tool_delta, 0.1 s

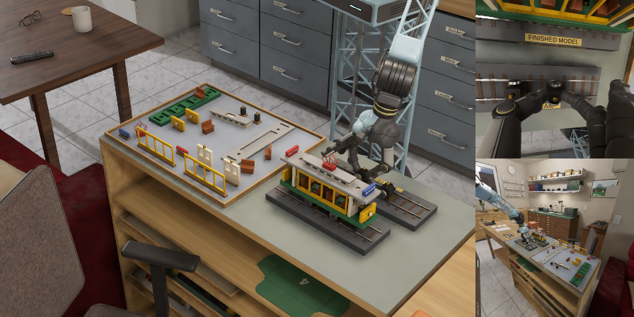R 313 1030 1418, -19 98 0, -71 -14 70, 20, tips 0 -23 175, 30 108 171, 0 21 178, -30 95 176. Camera 1957, -1 57 82, 100 2 0

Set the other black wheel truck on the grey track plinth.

R497498503503497500485t500513495i500500500m500478491r500500500
